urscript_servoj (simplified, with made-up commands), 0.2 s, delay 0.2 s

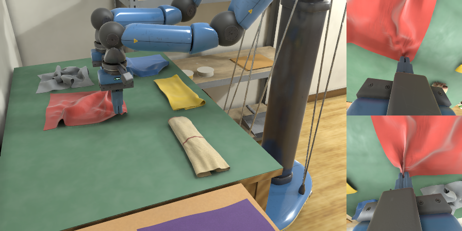R joints -12 30 68 0 -95 -73, 608 -105 836, 4 0 -100, 100 -8 4, 4. L joints -13 32 64 -1 -94 -79, 619 96 838, 4 0 -100, -100 3 -4, 2. Torso joints 687. Base. Camera 767 962 1312, -31 -81 -50, -93 36 -2
right: servoj([-0.2077, 0.5179, 1.1855, -0.0045, -1.6666, -1.2792])
right: rq_move(245)
left: servoj([-0.2240, 0.5577, 1.1252, -0.0115, -1.6424, -1.3766])
left: rq_move(250)
set_torso([0.687])
set_base([0.000, 0.000, 0.0000])

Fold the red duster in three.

right: servoj([-0.2048, 0.4674, 1.3848, -0.0231, -1.7393, -1.3431])
right: rq_move(255)
left: servoj([-0.2242, 0.4659, 1.3935, -0.0285, -1.7409, -1.3875])
left: rq_move(255)
